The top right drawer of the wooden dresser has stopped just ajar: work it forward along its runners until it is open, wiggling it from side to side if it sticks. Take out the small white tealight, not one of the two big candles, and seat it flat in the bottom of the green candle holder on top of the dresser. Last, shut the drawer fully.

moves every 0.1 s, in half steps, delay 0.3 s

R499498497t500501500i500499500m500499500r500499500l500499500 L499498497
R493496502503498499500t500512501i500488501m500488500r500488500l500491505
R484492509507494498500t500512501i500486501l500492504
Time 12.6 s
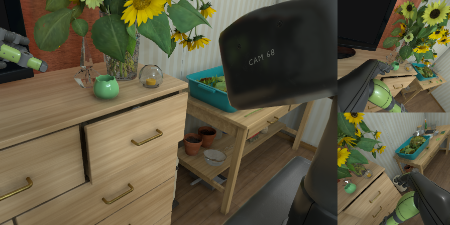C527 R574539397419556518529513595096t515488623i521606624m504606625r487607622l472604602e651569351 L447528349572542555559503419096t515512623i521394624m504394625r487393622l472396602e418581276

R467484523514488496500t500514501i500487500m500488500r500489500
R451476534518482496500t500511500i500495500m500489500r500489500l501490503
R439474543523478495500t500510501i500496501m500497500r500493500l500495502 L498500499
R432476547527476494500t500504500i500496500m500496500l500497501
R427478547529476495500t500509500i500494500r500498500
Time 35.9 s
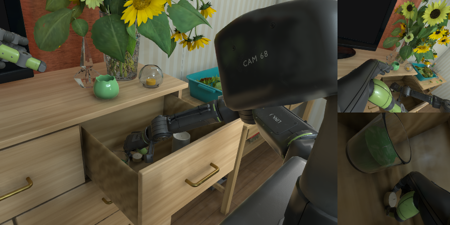C527 R480655455509591541402500522020t515522625i515569625m506544566r490540559l479540553e562574411 L447529349572542555559503419096t515512623i521394624m504394625r487393622l472396602e417581275

Rm500501498r499501499l500501499
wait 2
R503492497r500502499
R504482495
R503462491
R504444482502498501500
R506426475504496499500e519456500
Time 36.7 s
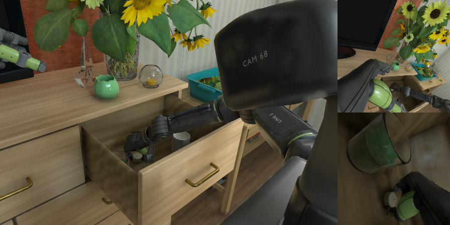C527 R481654454510591541402500522020t515522625i515569625m506545563r490543556l478542551e563574411 L447529349572542555559503419096t515512623i521394624m504394625r487393622l472396602e417581275

R508412469506494500500e526448498
R511404468507494498500
R510402470507494498500
R503398473507492498500
R498398480507492498500e512450489
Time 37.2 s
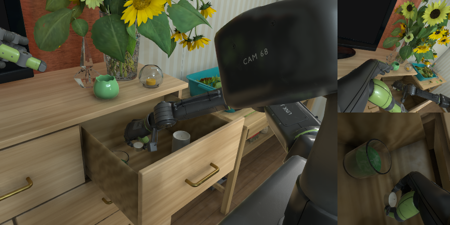C527 R482637449508589544402499519020t515522625i515569625m506545563r490543556l478542551e569564411 L447528349572542555559503419096t515512623i521394624m504394625r487393622l472396602e417581275

R492398485507494498500e504450487
R487398489507494498500e498456487
R483398494507492498500e492460487
R478398501508492501500t500511497e485462487
R470402507508494501500e475468487
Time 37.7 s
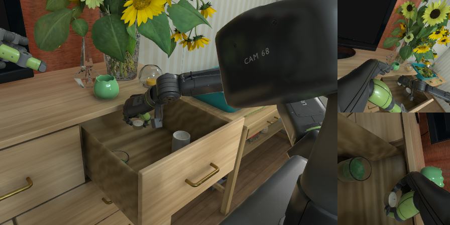C527 R481610444506586551401499513020t515522625i515569625m506545563r490543556l478542551e575551409 L447529349572542555559503419096t515512623i521394624m504394625r487393622l472396602e417581275

R465406511507494498500e465470486
R458410518507492498500e452476486
R451418526508492501500e444484485
R442438535510490501500e430496487
R438456540511490499500
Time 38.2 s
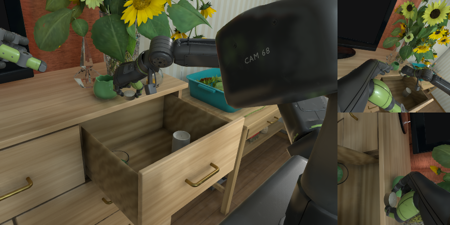C527 R473584446503583556400500506020t515522624i515569625m506545563r490543556l478542551e570542405 L447529349572542555559503419096t515512623i521394624m504394625r487393622l472396602e417581275

R440482541509492499500
R449500538506494500500
R465508528506496502500
R482504517
R496500507
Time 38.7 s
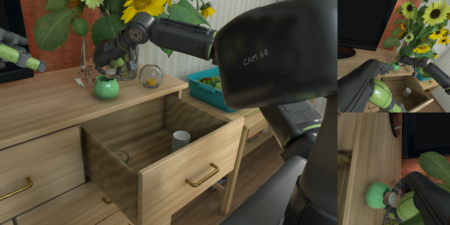C527 R457572457499578562400501497020t515522624i515569625m506545563r490543556l478542551e552541401 L447529349572542555559503419096t515512623i521394624m504394625r487393622l472396602e417581275

hold
R503498497
hold
R503500499
R502502501
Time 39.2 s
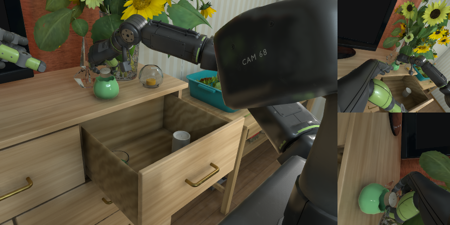C527 R453573460497577564400500496020t515522624i515569625m506545563r490543556l478542551e545545400 L447529349572542555559503419096t515512623i521394624m504394625r487393622l472396602e417581275

R501502504
R500502506
R502504507
R503504505
R503504505
R500504506
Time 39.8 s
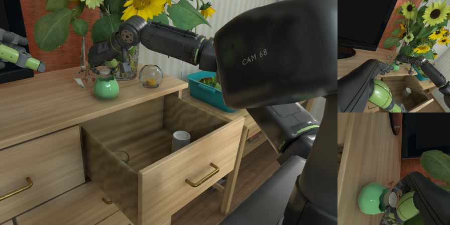C527 R452574461497577564400500496020t515522624i515569625m506545563r490543556l478542551e544546400 L447529349572542555559503419096t515512623i521394624m504394625r487393622l472396602e417581275

R500504506502498501500
R501504503
R504504501500500500500
R504506499
R503508497
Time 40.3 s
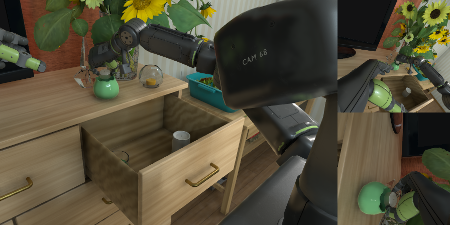C527 R452576464497577564400500496020t515522624i515569625m506545563r490543556l478542551e542548400 L447529349572542555559503419096t515512623i521394624m504394625r487393622l472396602e417581275

R503508497
R503508499
R504508499
R505506497
R503498497
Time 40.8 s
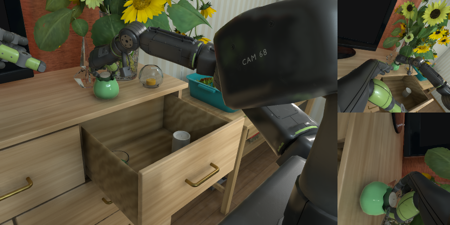C527 R452578464497577564400500496020t515522624i515569625m506545563r490543556l478542551e543549401 L447529349572542555559503419096t515512623i521394624m504394625r487393622l472396602e417581275

hold
R503498499
hold
hold
hold
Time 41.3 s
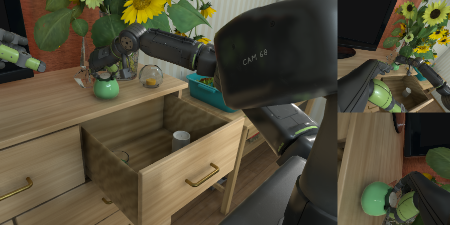C527 R452579464497577564400500496020t514522624i515569625m506545563r490543556l478542551e543549401 L447529349572542555559503419096t515512623i521394624m504394625r487393622l472396602e417581275

Rt501509499i501490498
Rt501504500i501496499
Rt500499500i500501500
Rt500497500i500503500
Rt500496500i500505500
Ri500504500
hold
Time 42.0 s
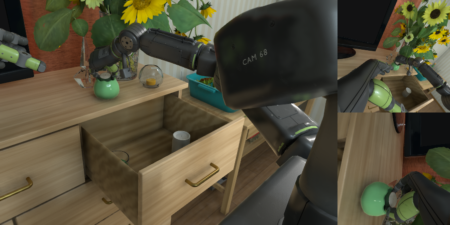C527 R452579464497577564400500496022t514521624i515569625m506545563r490543556l478542551e543549401 L447529349572542555559503419096t515512623i521394624m504394625r487393622l472396602e417581275

Rt500497500i500505501
Rt501496500
Ri500506501
Rt501496500i500507501
Rt501495500
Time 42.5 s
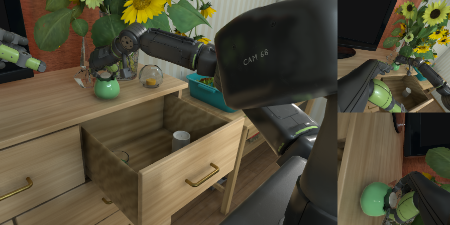C527 R452578464497576564400500496023t514519624i515570625m506545563r490543556l478542551e543549401 L447529349572542555559503419096t515512623i521394624m504394625r487393622l472396602e417581275

Ri500508501
R503496497t501495500
R503492497i500508500
R507480492t501500500i500506500
R515466486t500504501m500500502r500499501l500499501
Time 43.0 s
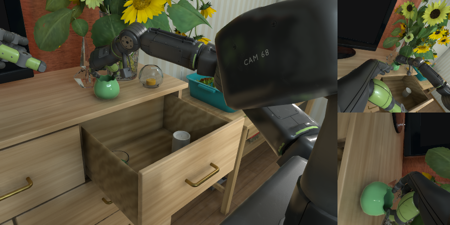C527 R452578464497576564400500496027t514517623i515572625m506545563r490543556l478542551e543549401 L447529349572542555559503419096t515512623i521394624m504394625r487393622l472396602e417581275

R530456474i500498500m500499506r500500503l500500503
R541456461i500496500r500499504l501498505
R549460453m500500506r500497505l500499503
R553468450m500500506r500498505l501498504e560468503
R543478460501500498500r500499505
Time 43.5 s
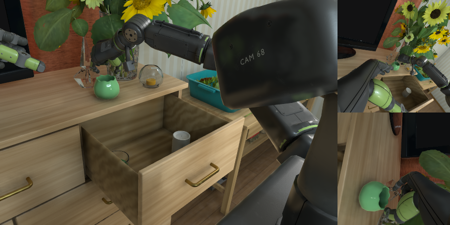C527 R456571460497577564400500496029t515518624i515578626m506544567r490543558l478541553e547545401 L447529349572542555559503419096t515512623i521394624m504394625r487393622l472396602e417581275

R530484472l501499503
R515492486m500500501r500500502
Rr500500501
hold
hold
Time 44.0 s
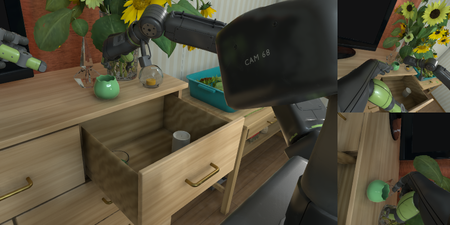C527 R466565450497576565400500495027t515518624i515576626m506544574r490540565l479539559e562538402 L447528349572542555559503419096t515512623i521394624m504394625r487393622l472396602e417581275

R511494491498500506500t500504500i500496500
R523490480498498512500t500505500i500494500
R540484469495496521500t500505500i500494500
R552480458492492529500t500504500i500494500
R558478454489492532500t500504500i500494500e595520506
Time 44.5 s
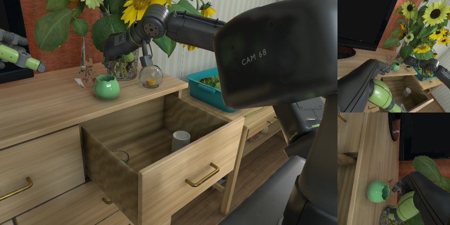C527 R467565449495577564400498495024t515520624i515574626m506544574r490540566l479539559e564538402 L447529349572542555559503419096t515512623i521394624m504394625r487393622l472396602e417581275

R561480451489492532500t500504500i500494500e597526501
R561486449489490534500t500505500i500493500e596538498
R560490448489490534500t500505500i500493500
R560496448489490534500t500505500i501493500
R561502449489490534500t500505500i501493500
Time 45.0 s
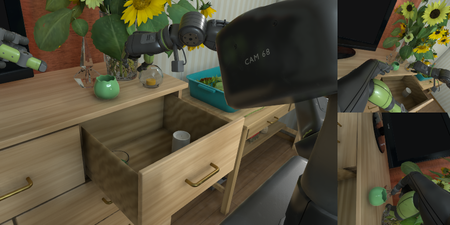C527 R480560437470576557405470490013t515526625i515564626m506544574r490540566l479539559e587543404 L447528349572542555559503419096t515512623i521394624m504394625r487393622l472396602e417581275

R561510449489488532500t500505500i501493500
R561516449487488532500t500505500i501494499
R561526449487490534500t500505500
R564534448487490534500t500505500
R564546448485488531500t500505500
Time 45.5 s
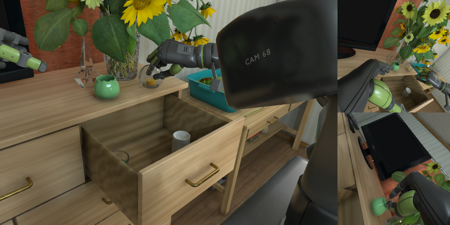C527 R495561423442567546421441486000t515534625i516554626m506544574r490540566l479539559e612558400 L447529349572542555559503419096t515512623i521394624m504394625r487393622l472396602e417581275

R561552449486490529500t500506500
R544544462489492521500t500509497i501492497
R527530477492496512500t502520491i504479491m500500497r500500497l500501498
R518524485493498508500t501513495i502486495l501500497
R516524484496498507500t501503499i501496499m500500497r500500497l501501497e518482479
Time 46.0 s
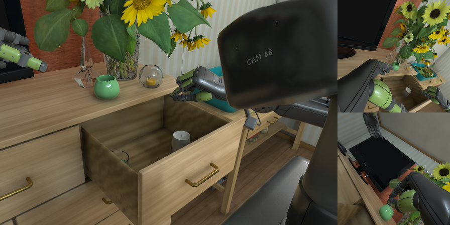C527 R511571409421551533443419488000t515540625i517552626m506544574r490540566l479539559e634576385 L447528349572542555559503419096t515512623i521394624m504394625r487393622l472396602e418581275

R518522483496496507500m500500497r500500497l501501498e518472479
R520522484496498507500m500500497r500500497l500501498e516482478
R528534480495498509500t501503498i501496499m500500497r500501498e518496470
R543556472489498513500t500503498
R557576468485500514500
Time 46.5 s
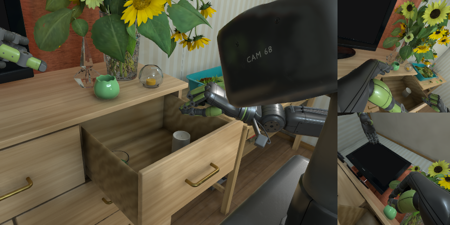C527 R516578405416546529450414491000t515540625i517551626m506544569r490540561l479540556e640575377 L447529349572542555559503419096t515512623i521394624m504394625r487393622l472396602e418581275

R562584472486504510500i500497499m500500501
R560586484485506506500m500500501
R558588498485506499500
R552584513485508495500e505494491
R542574525486508491500
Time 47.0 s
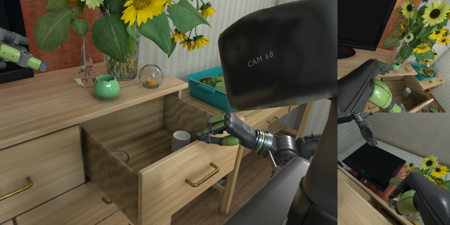C527 R530595398412539526459409501000t515539624i517550625m506544568r490541560l479540555e646573366 L447528349572542555559503419096t515512623i521394624m504394625r487393622l472396602e418581275

R523558531490506492500
R499538534494504494500
R480518535
R466508537
R459502541
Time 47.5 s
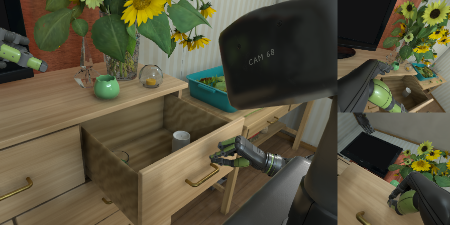C527 R540615404415546527457411514000t515539624i517550625m506544568r490541560l479540555e646571365 L447528349572542555559503419096t515512623i521394624m504394625r487393622l472396602e418581275

R449498551i501498499
R437500568
R424502582i500504501
R418504589i499506502
R415504590t502520493i501495497r500500501l500500501 L493502508
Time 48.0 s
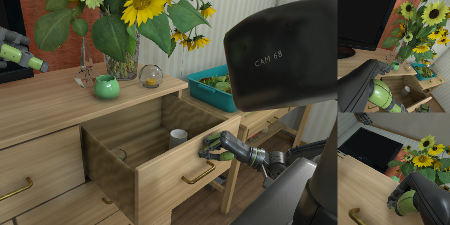C527 R532616414416547527456411515000t514534625i519543623m506544568r490541560l479540555e640574377 L448528347572542555559504419096t515512623i521394624m504394625r487393622l472396602e418581275

R416504588t504532486i504483489m500500499r500501500l500501500
R417502584t505539481i505475483m500500497r500501498l500501498e415502564
R418500582 L496500499
R419498585m500500497r499501497l500501498
R420498583m500501498l500501498
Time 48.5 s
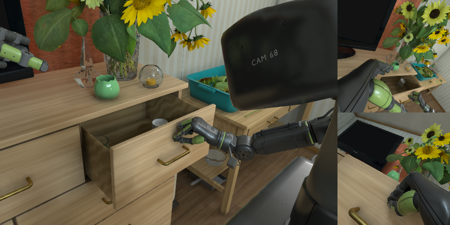C527 R512617435416547526455412515000t514537624i519544623m506544568r490542560l478541555e623578395 L448528349572542555559504419096t515512623i521394624m504394625r487393622l472396602e418581275

R425498578t507537481m500501498r500501498
R435498567
R446498554t507538482i506474483e430502519
R459498541
R469496530502502501500
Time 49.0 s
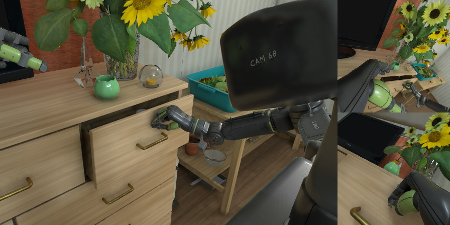C527 R494617455416547526455412515000t512538624i518544623m506545563r490543557l478542551e600579407 L447528348572542555559504419096t515512623i521394624m504394625r487393622l472396602e418581275

R478496522t507534483i506476485m500501499r499501499l500500499
R484496516t505525488i504484491m500501497r499501498l500501498
Rt504517493i503492496
Rt503508497i502501500m500501497r500501498l500501498
R492496504t503517494i500492496m500500501r501500500l500499500
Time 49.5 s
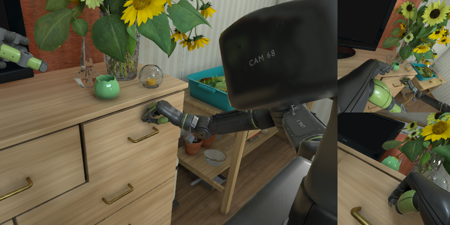C527 R486617463416547527455412515000t512539624i518544623m506545563r490544556l478542551e588580410 L447528349572542555559503419096t515512623i521394624m504394625r487393622l472396602e418581275

Rt504528486i498483490m500499503r500499502l501499502
R491496501t505535482i501474484l501499502
Ri501475484
R491492508i505474483
R492494512r500500499
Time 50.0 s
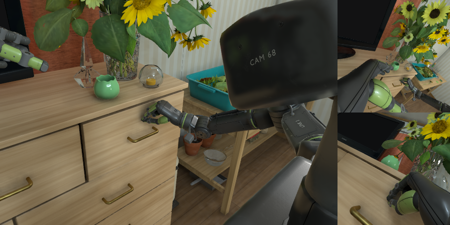C527 R486618464416548527455412516000t513540624i520545623m506545562r490543556l478542550e588580410 L448528349572542555559503419096t515512623i521394624m504394625r487393622l472396602e418581275

R491494514t507528487i504482489m500501498r500501498l500501499
R489494513t506520492i503491495m500501497l500501498
R489494513t505511496i502499499r500501498
R489494515t505519492i504490495m500499500r500500499l501500500
R486496516t506531483i507479486m500499502r500500501l501499501
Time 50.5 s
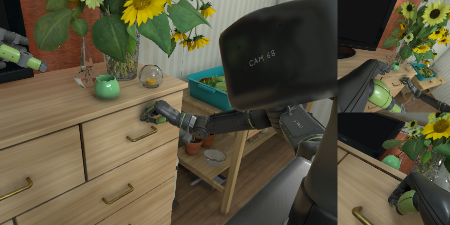C527 R485618464416548527455412516000t510539623i518542622m506546562r490543555l478543550e586580411 L447528349572542555559503419096t515512623i521394624m504394625r487393622l472396602e418581275

R484498518t505534481i508477484
R497502503500500500500t505534481i508479485r500500501l500499501
R497500503t505533482i508482487
R496498505t507530483i508483487
Rt507526485i508486489
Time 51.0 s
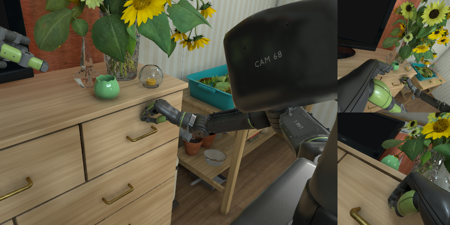C527 R485617465416548526455412516000t511537623i518542621m506545562r490544555l478542550e585580411 L448528348572542555559504419096t515512623i521394624m504394625r487393622l472396602e418581275

hold
R496490507t506525486i508487490
R496490507503500503500t505522488i508488492
R502490501t504514493i503495497m500499502r500499501l501500501
R511488493503502503500t502489502i502523508m500498507r500497505l501499503
R528490478t500468505i499547511m500500508r500499506l500499505
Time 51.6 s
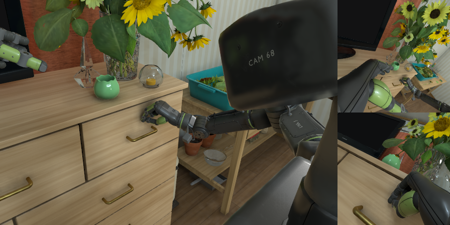C527 R485618464417549526454413516000t509542620i519539618m506545562r490544556l478542550e586580411 L447528349572542555559503419096t515512623i521394624m504394625r487393622l472396602e418581275

R549492460t500463505i500548508m500501508r500498508l501498507
R571484458t502472503m500500506
R582476462502498501500t503488501i499509499l501499504
R586476470t504497500r500500502
R582476475t503501500i498498499r500500501l500500501
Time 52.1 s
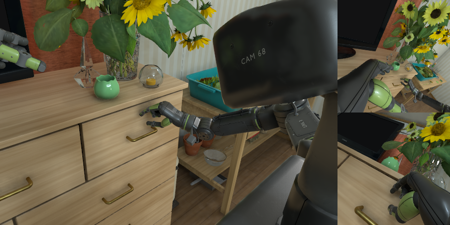C527 R490617461416547528455412516026t509520623i519577627m506544571r490541562l478540556e594580409 L447529349572542555559503419096t515512623i521394624m504394625r487393622l472396602e417581275

R563482481
R542486487t501501501
R522492492t501501501i499499500
R508494496t501501500
Rt501501500i499499500
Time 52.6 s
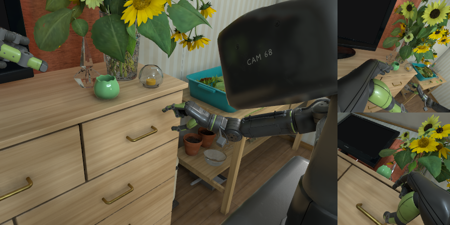C527 R511612453416547528456412515040t513509624i517584626m506543574r490540566l479539560e615577400 L447528349572542555559503419096t515512623i521394624m504394625r487393622l472396602e417581275

Rt500501500i499499500
Rt500501500
Ri499499500
Rt501501500
R499496496
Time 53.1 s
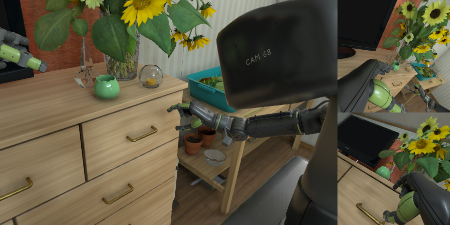C527 R514611452416547527456412515038t514510624i516583625m506543574r490540566l479539560e618576399 L447529349572542555559503419096t515512623i521394624m504394625r487393622l472396602e418581275

hold
hold
hold
hold
hold
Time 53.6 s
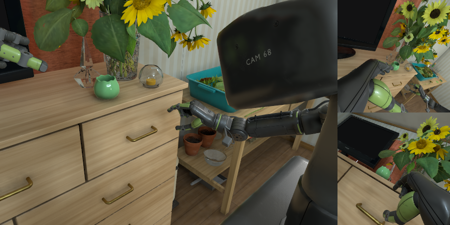C527 R514611452416547527456412515037t515511624i515582625m506543574r490540566l479539560e618576399 L447529349572542555559503419096t515512623i521394624m504394625r487393622l472396602e418581275

done
